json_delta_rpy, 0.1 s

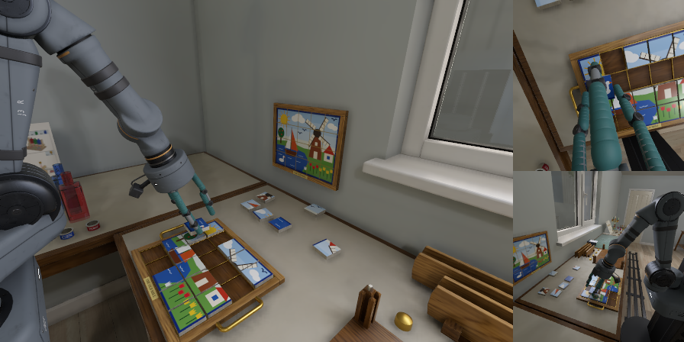R 487 109 69, 35 -4 -94, 35 -92 17, 61. Base. Camera 218 -410 431, 63 68 -37, 73 -68 -1

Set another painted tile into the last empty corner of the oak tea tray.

{"arm": {"position": {"x": -18.5, "y": 3.2, "z": -1.0}, "rotation": {"roll": 0.0, "pitch": 0.0, "yaw": 0.2}, "grip": 0.45}}
